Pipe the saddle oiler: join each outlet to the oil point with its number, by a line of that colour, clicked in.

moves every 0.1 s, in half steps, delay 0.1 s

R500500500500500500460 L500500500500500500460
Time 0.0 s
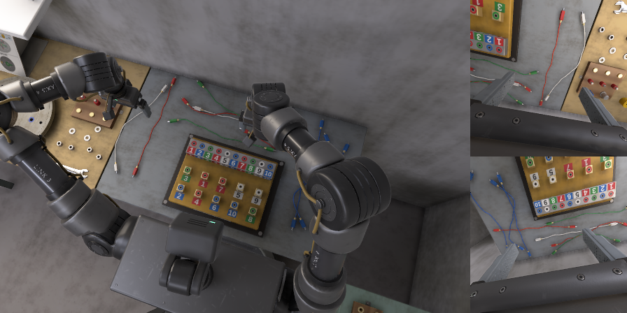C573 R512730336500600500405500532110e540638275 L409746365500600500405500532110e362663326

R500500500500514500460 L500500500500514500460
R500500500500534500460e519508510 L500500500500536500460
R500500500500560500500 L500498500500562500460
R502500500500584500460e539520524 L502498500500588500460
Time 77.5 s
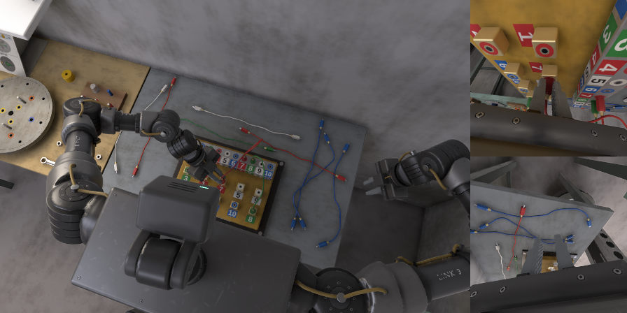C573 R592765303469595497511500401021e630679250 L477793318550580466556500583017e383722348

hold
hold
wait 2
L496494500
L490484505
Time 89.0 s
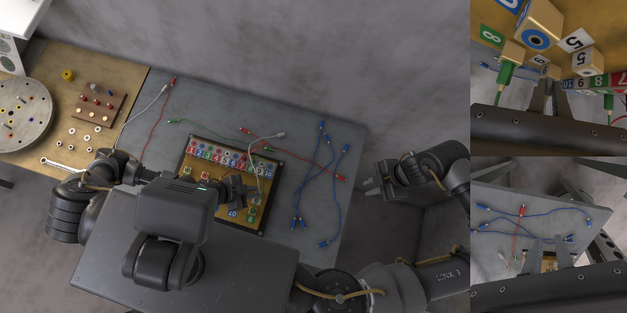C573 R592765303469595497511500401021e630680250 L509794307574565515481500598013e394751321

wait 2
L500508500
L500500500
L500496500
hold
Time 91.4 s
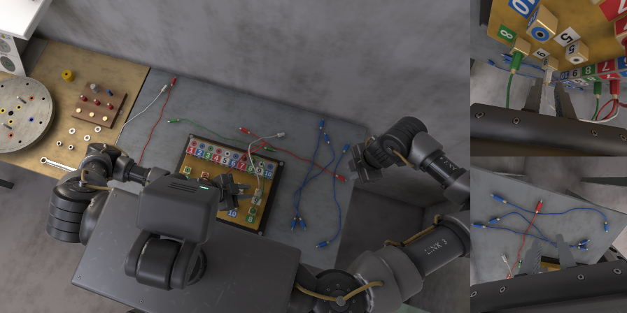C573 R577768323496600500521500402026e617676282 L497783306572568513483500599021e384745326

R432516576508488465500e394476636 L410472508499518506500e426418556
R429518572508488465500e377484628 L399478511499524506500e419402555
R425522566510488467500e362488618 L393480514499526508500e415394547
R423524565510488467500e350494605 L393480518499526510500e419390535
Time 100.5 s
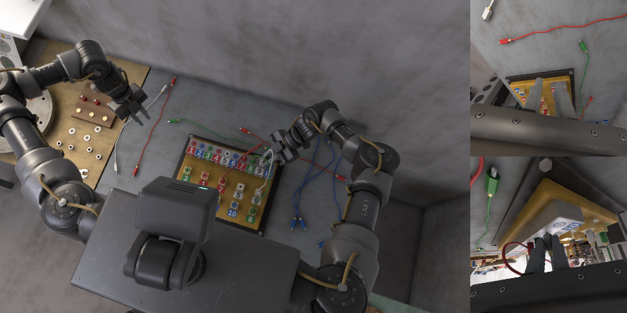C573 R513792333433566467544501410013e580713306 L414765364522595479569500572021e352679345

R500520500
hold
hold
R500520500
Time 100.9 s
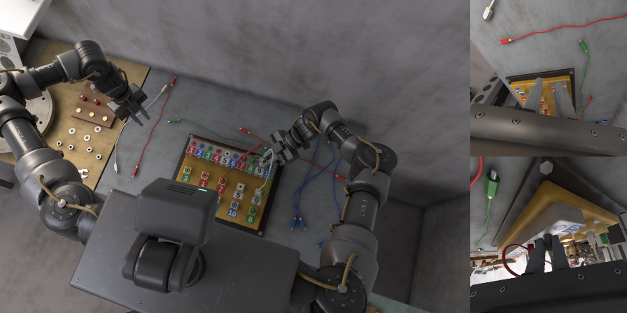C573 R513792333433566467545501410013e579713306 L413765364522595479569500572021e352679345

hold
hold
R500508500
R502498500
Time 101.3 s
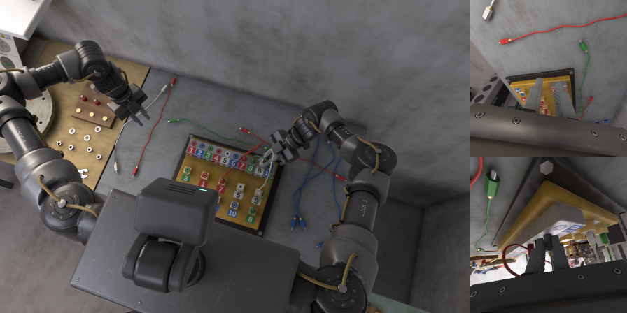C573 R513792333433566467545501410013e579713306 L413765364522595479569500572021e352679345

R502496500
hold
hold
hold
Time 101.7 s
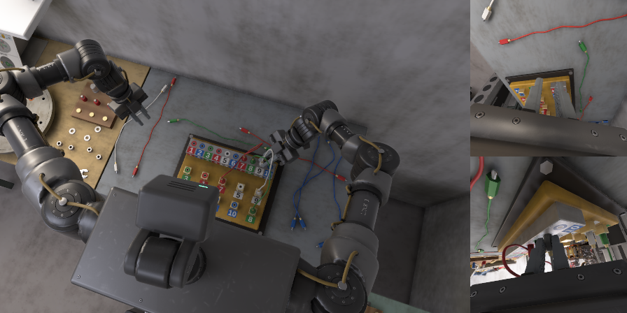C573 R513792333434567468544501410013e580713305 L414765364522595479569500572021e352679345

hold
R500498500500500500510
R500500500500500500508
hold
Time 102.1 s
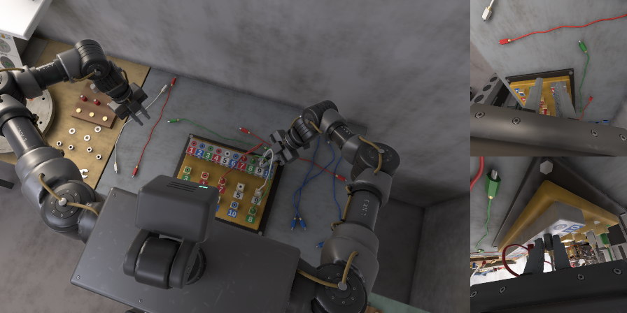C573 R513792333434567468544501410023e580713305 L414765364522595479569500572021e352678345

hold
hold
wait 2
R506494501
R511488505
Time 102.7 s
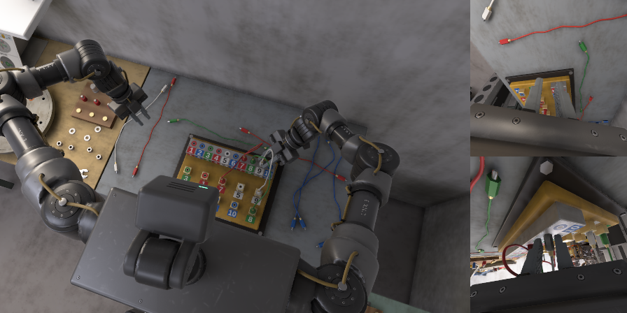C573 R513792333434567467544501410021e580713305 L414765364522595479569500572021e352679345

R521476510
R530466515
R540458520
R547456523
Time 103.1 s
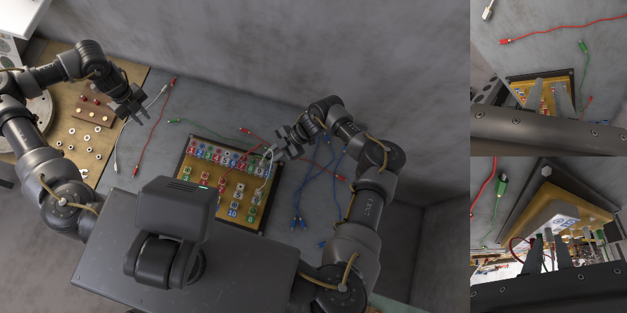C573 R519785336433567468544501410021e583708306 L414765364522595479569500572021e352679345

R555462526
R561470528500502498500
R561478522501506494500
R553486510503512490500
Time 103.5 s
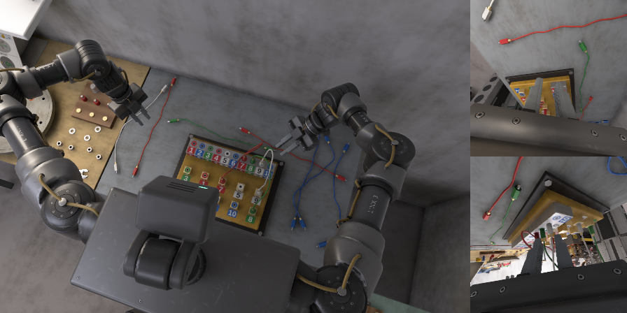C573 R531779341434569469542500409021e586700308 L413765364522595479569500572021e352679345

R537496492506518483500
R526502479508524479500
R519504472508528477500
R517502472507530475500
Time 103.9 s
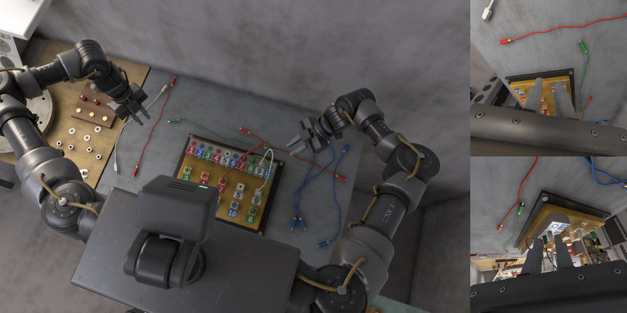C573 R537778338441579483528500404021e599701297 L414765364522595479569500572021e352679345

R515502472507530475500
R515504472505528473500
R515504470503528474500
R515504470501528474500
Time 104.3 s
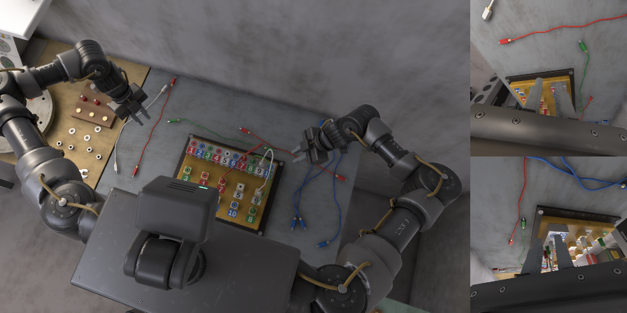C573 R540779332455589497507500400021e607702287 L414765364522595479569500572021e352679345

R515506468499530474500
R515506468499530474500
R515504468497528474500e499490508
R515504470495528474500e492476523
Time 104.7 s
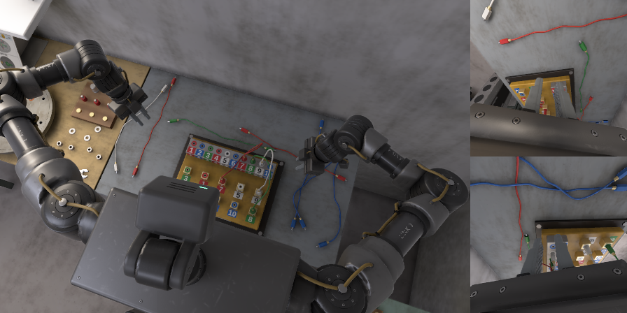C573 R544780326472596505486501401021e609702286 L414765364522595479569500572021e352679345

R515504470493530473500e486466536
R515504470493530473500e481456544
R513504468491530475500e473452551
R512502466489530477500e466450554
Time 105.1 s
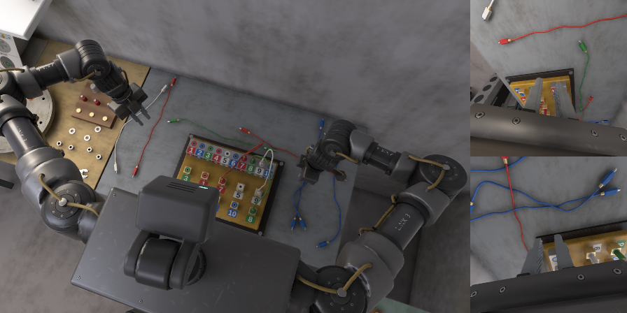C573 R547781320491600504465501406021e605694294 L414765364522595479569500572021e352679345

R512502466489530477500e456452557
R510502465487530477500e450454558
R508502463486532479500e447456554
R508500463486532479500e449470546
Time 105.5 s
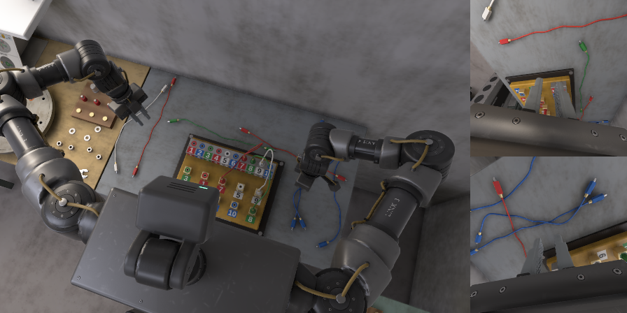C573 R549782312507600496446500416021e596684305 L414765364522595479569500572021e352679345

R508500463486532479500e450472542
R508502463484532482500e457482533
R508502465482532484500e464492524
R508502463482532484500
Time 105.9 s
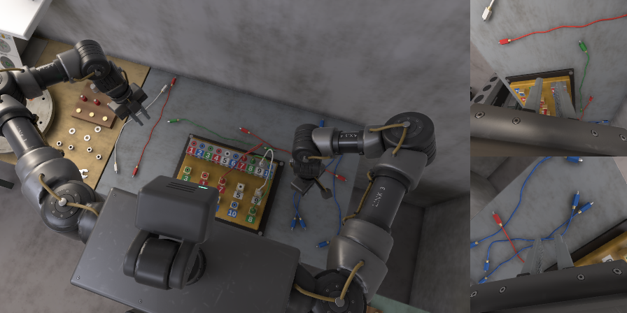C573 R551782304519596480426500433021e587680312 L414765364522595479569500572021e352679345

R506500463482532484500e472498517
R506502463480532486500e475498515
R507502467479530488500e483500510
R505504467479530488500e492512503
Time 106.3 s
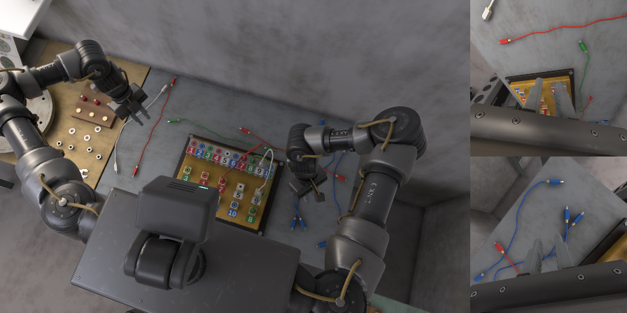C573 R552782297522590462413500451021e582680315 L413765364522595479569500572021e352679345

R497506474479532490500
R492512479479532490500
R486516485479532492500
R481518490477532494500
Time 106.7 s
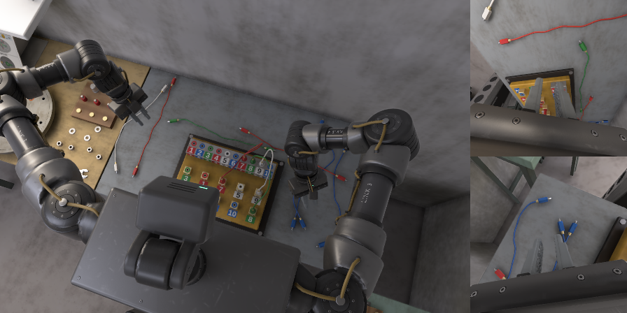C573 R551784293518583447405500469021e580686315 L414765364522595479569500572021e352679345

R477520494477532494500
R475520495477532494500
R477520494477532496500
R477522494478532500500
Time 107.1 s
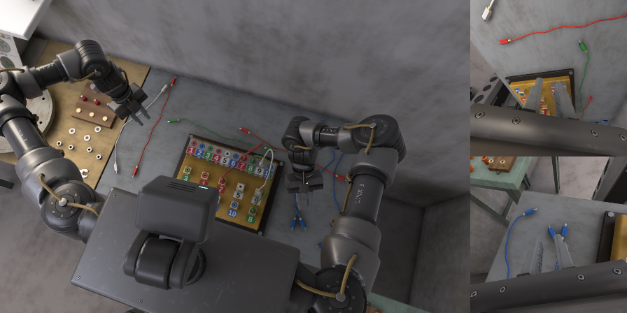C573 R546788292506572431400501492021e576694315 L413765364522595479569500572021e352679345

R479524494478528500500
R481528494480526500500e474534499
R485532496486520502500e472524503
R492534497492512501500e478524498
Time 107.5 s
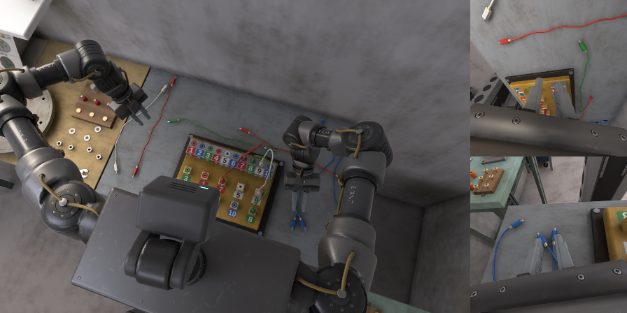C573 R542794291492562422401500511021e571702315 L414765364522595479569500572021e352679345

R496530496496506500500e483524496
R500524496e488516497
Re496506498
hold
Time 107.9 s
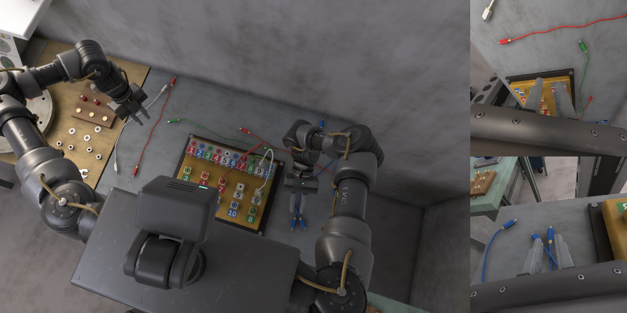C573 R541799290490560421401501513021e568705315 L414765364522595479569500572021e352679345

hold
R500500500
hold
R499504494500500500504
R498512482
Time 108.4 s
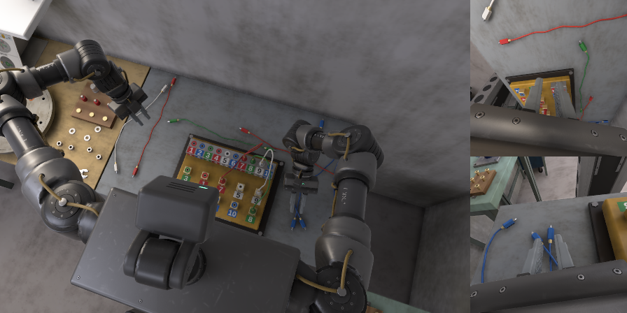C573 R541799290490560421401501513021e569706314 L414765364522595479569500572021e352679345

R495520468500502500500
R493528456500504500500
R495534458500504502500
R497536470
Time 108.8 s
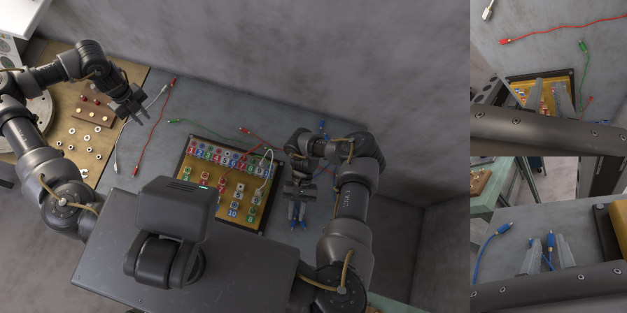C573 R540806282488560421401500515025e572711311 L414765364522595479569500572021e352679345

R498530486502502500500
R497524494
R498514498
R500506500
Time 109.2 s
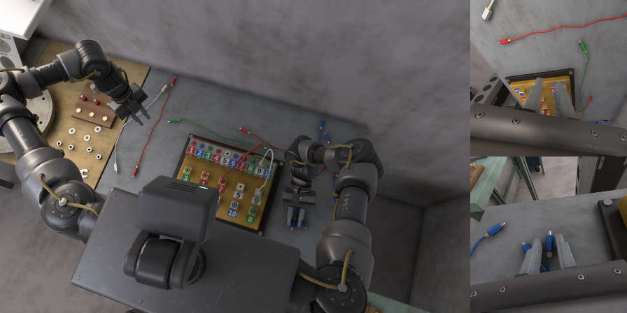C573 R540809280487560421401500516025e571715309 L413765364522595479569500572021e352679345

hold
hold
hold
R500506500500500500475
hold
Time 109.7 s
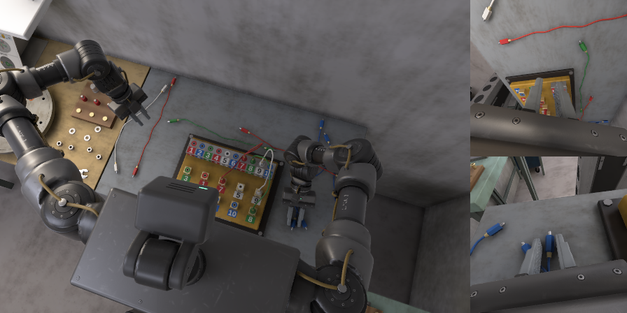C573 R540809280487560421401500516025e571715309 L413765364522595479569500572021e352679345

hold
hold
hold
hold
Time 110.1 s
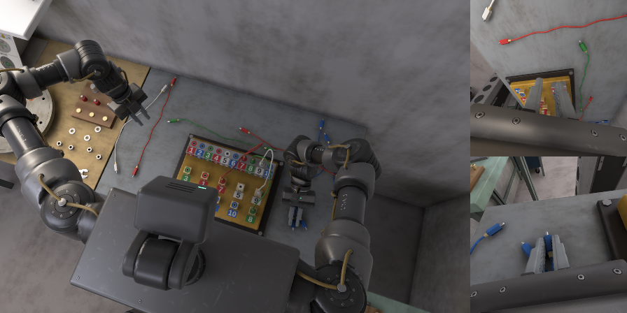C573 R539809281487560421401500516013e570715309 L413765364522595479569500572021e352679345

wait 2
R496502500
R488498501
R474490503
R464476506
R461462510
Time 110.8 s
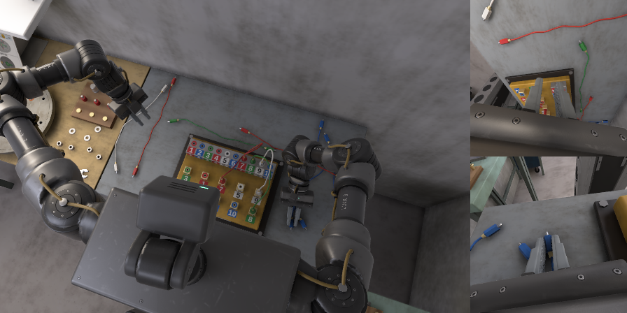C573 R536808281487560421401500516013e570714310 L414765364522595479569500572021e352679345

R463450512e500466516
R473444511
R481444512
R489456507
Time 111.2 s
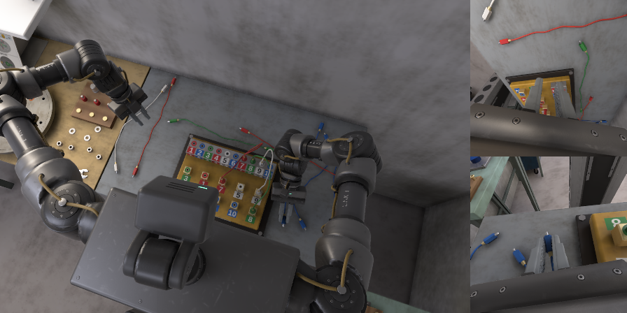C573 R529796284487561421401500516013e571707313 L413765364522595479569500572021e352679345

R492470505
R496486502
hold
hold
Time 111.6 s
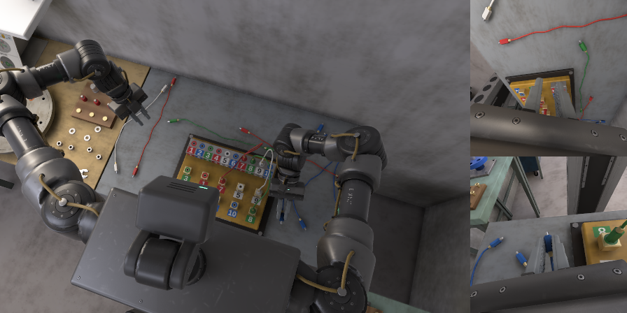C573 R528792284487560421401500516013e571705314 L414765364522595479569500572021e352679345

hold
R502490504504500500500
R505478510506498499500
R511456523514494498500
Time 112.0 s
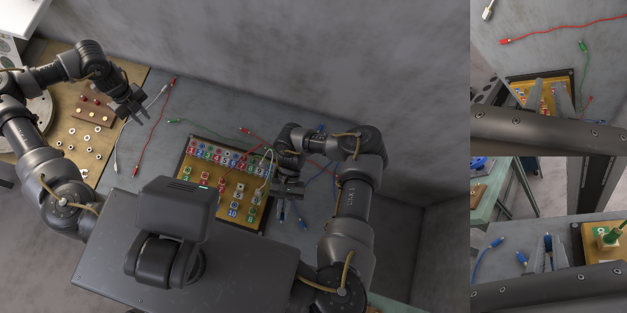C573 R528790285488562422401500516013e573703314 L414765364522595479569500572021e352679345

R514438537522492498500
R520424550528490497500e533410508
R525414560534488496500
R527412561536488496500
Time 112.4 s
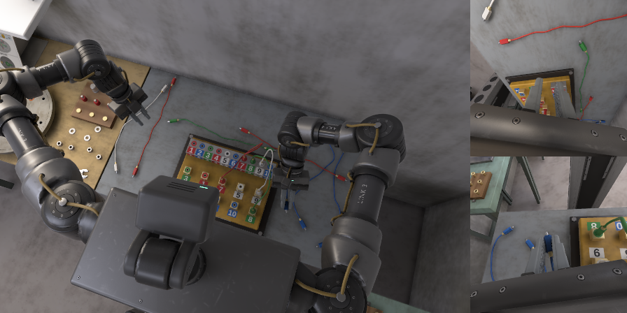C573 R532776295494576435400500508013e579686315 L414765364522595479569500572021e352679345

R525412564536488496500e518378502
R521414564536488498500e510378497 Le500494502
R511420565534488500500e507396491
R491434569534490500500e497426494
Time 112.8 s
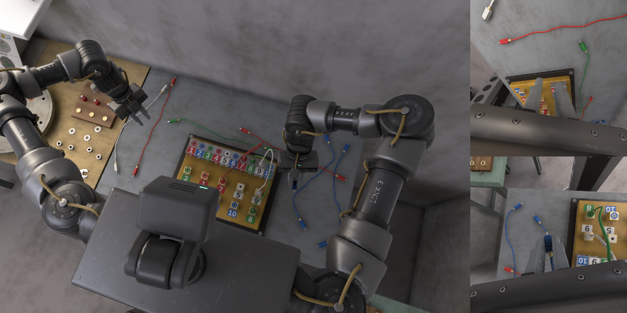C573 R536756310500592460400500499013e583663314 L414765364522595479569500572021e352678345

R468454572532490501500e475450507
R443470572528492501500e458468517
R426482576528496501500e440480525
R418488577528496501500e431488528
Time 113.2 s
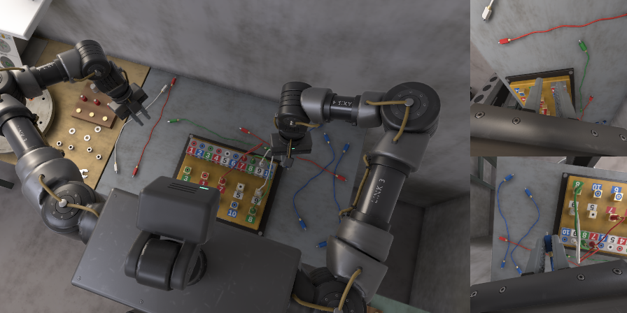C573 R524750326502598480400500494013e575655317 L414765364522595479569500572021e352678345

R416486579528496501500e430486526
R418488577528496503500e430490522
R418488577528496503500e432498519
R418488579528494503500e433504517
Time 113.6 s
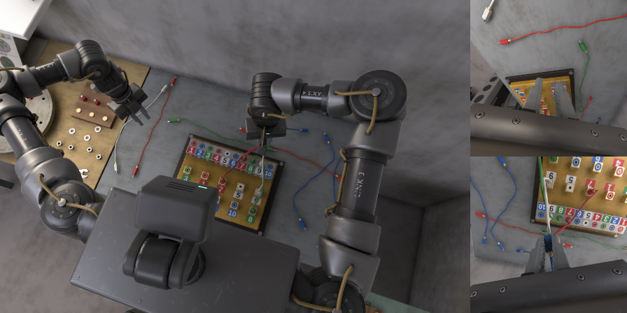C573 R509748340501600497400500491013e560653322 L414765364522595479569500572021e352678345

R418490577528494503500e433506515
R418492575529494505500e433500511
R419496567529494505500
R425514546531492505500
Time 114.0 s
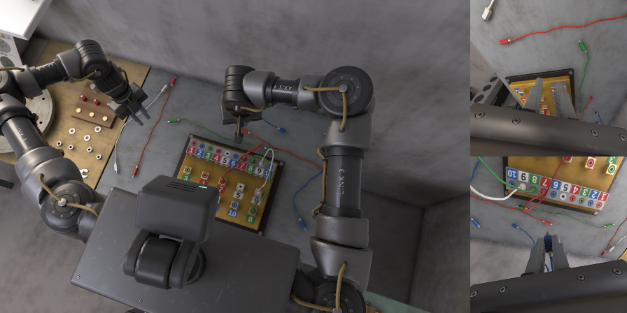C573 R492746355498599516401500487013e546653325 L413765364522595479569500572021e352678345

R430536520531488505500e463560512
R437560493529482505500e479590512
R441578472529478507500e489608509
R442588462529476509500e494618501
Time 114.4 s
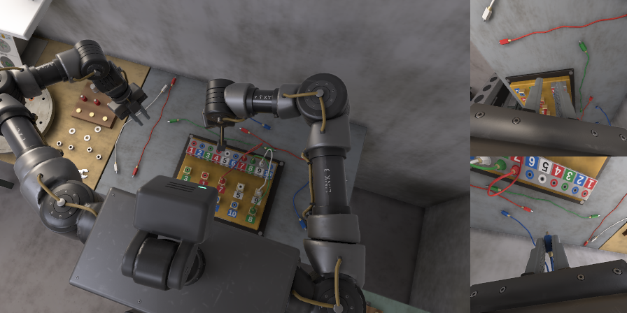C573 R478757356491593536403500476013e540669327 L414765364522595479569500572021e352678345

R441590458527476509500e499640490
R441586460527478509500e506652477
R446584464525480509500e509640469
R455576477521484508500e505598473
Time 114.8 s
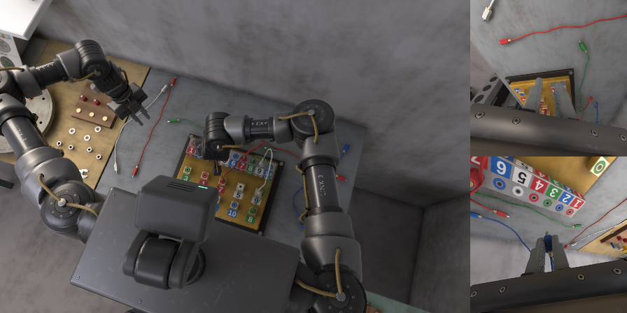C573 R464777347478583551409500460013e540697323 L414765364522595479569500572021e352678345

R467566492515488506500e502558482
R477552509
R484540520502496502500
R490526519
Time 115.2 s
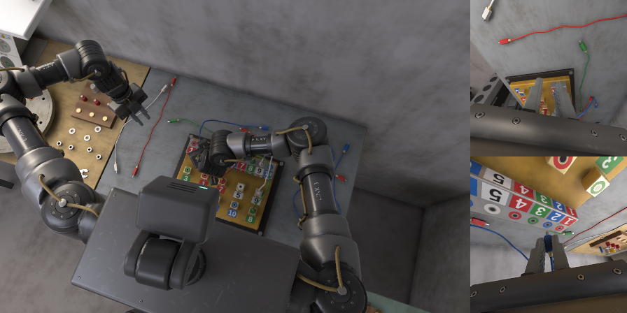C573 R460787350474580554410501456013e538706320 L414765364522595479569500572021e352678345

R495516511
hold
R500502500
hold
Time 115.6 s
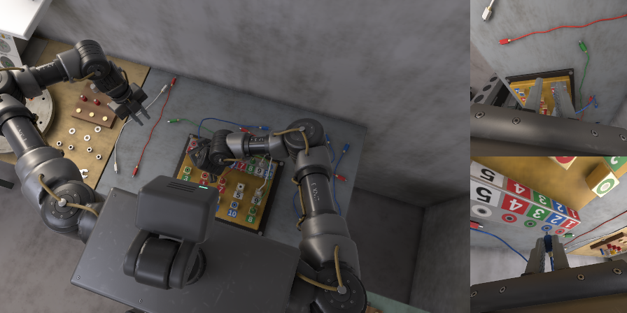C573 R459788351473580554410500456013e538706320 L414765364522595479569500572021e352678345

hold
R500506500
R502510502
R502512500
R500512500
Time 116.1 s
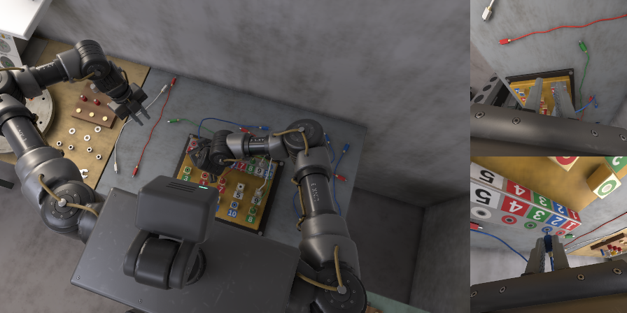C573 R459789351474580554410500456013e538707320 L413765364522595479569500572021e352678345

R500514498
R500516500
R502514500
hold
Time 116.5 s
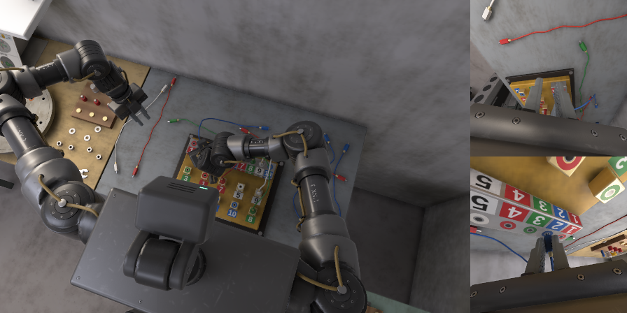C573 R459792351473580554410500456013e537709319 L413765364522595479569500572021e352678345

hold
R502510500
R500514500e499514494
R500516500e503522490
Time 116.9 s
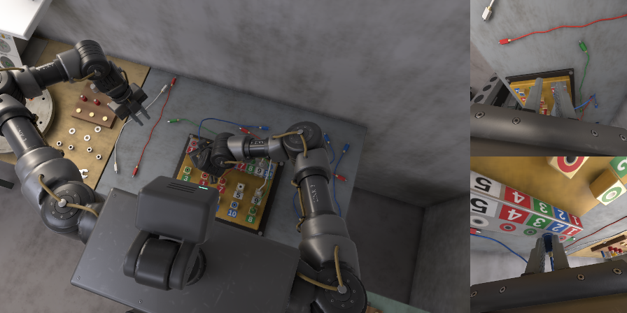C573 R459793351473579554410500455013e538710319 L414765364522595479569500572021e352678345

R500518500e503522490
R500520500
hold
hold
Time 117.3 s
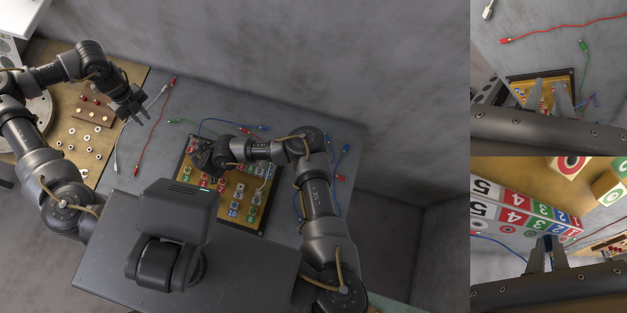C573 R459793351473579556410500456013e538712318 L414765364522595479569500572021e352678345

R502508500
R502498500
R502496500
hold
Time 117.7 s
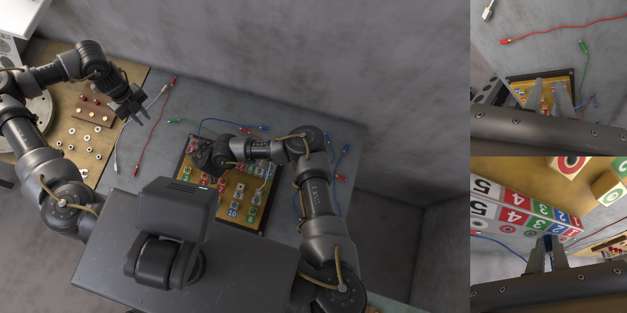C573 R459793351473580554410500455013e539712318 L413766364522595478569500572021e352678345

hold
hold
hold
R500498498502500500510
